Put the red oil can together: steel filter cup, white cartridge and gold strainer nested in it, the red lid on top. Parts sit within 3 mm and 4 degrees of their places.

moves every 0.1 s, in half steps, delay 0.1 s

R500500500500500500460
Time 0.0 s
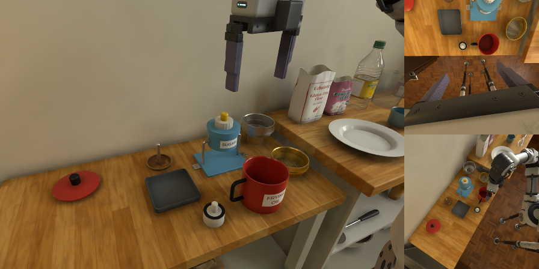C531 R527532348500600500581500559110e606518345

R505506507500502500460
R511514521500504500460
R520526540500508500500e521520501
R529538560500512500500e528528499
R537550575500518500500e536530493
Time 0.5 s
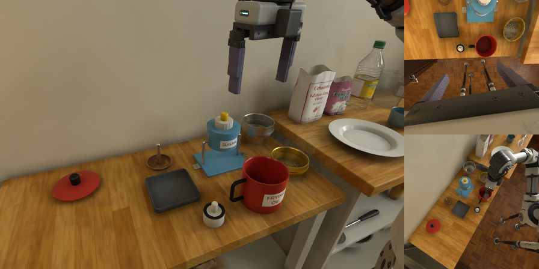C531 R530536354500600500583500556110e608520345

R542556585500522500500e542514478
R543558586500526500460e539512479
R546558586503530500460e529520489
R545560587501532501460e523530499
R543560589500532500500
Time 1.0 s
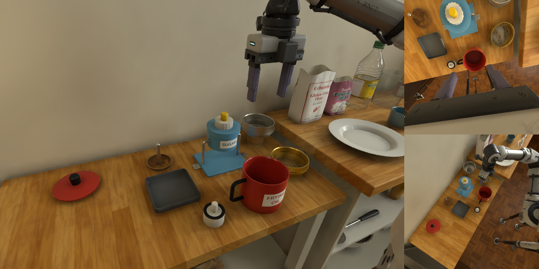C531 R541551375500600500594500535069e617526342

R543560589500534500500
R542560587503534500500
R543560586503534500500
R543560586500534500500
R543560589500534500500
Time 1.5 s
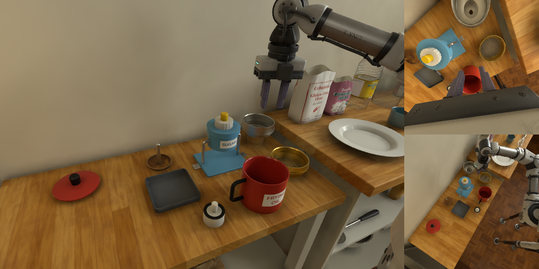C531 R553567398500600500600500506034e620534344

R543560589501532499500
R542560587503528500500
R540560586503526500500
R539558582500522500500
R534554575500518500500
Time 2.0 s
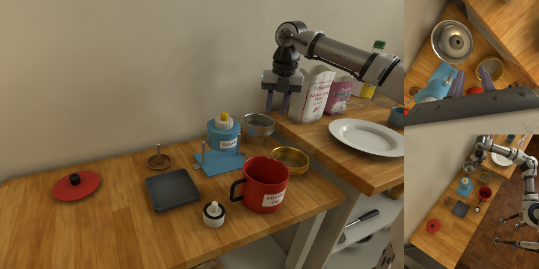C531 R565583420500600499598500479034e617542349

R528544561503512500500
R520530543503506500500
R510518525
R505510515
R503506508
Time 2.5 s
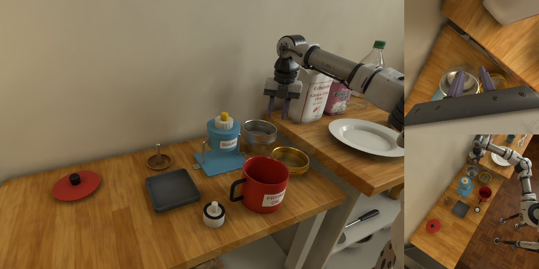C531 R571592432500600499596500472034e612547354

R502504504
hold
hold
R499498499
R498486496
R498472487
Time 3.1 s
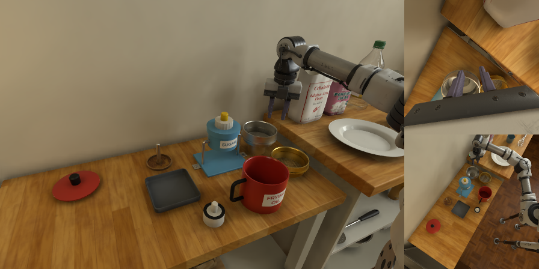C531 R571593433500600500596500472034e612548354

R494464468
R492468447500502500500
R490490437
R490512440
R491526456
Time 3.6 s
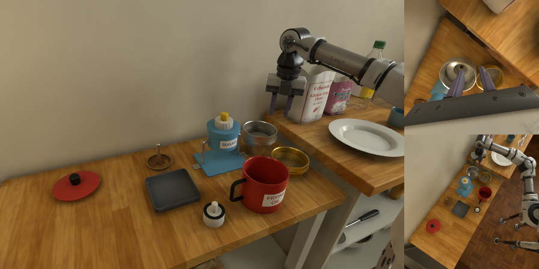C531 R569586423500600500596500471034e618544349

R496526475
R498520490
R500514497
R500508500
R501504499
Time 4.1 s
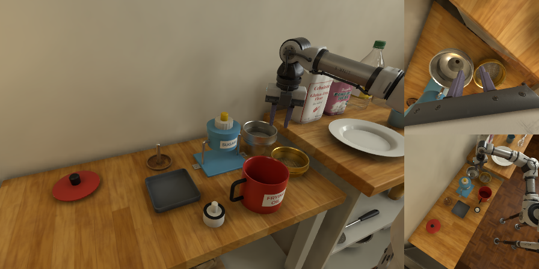C531 R568592417500600500596500471034e622547346

R500502500
hold
hold
hold
R500514500
R500530500
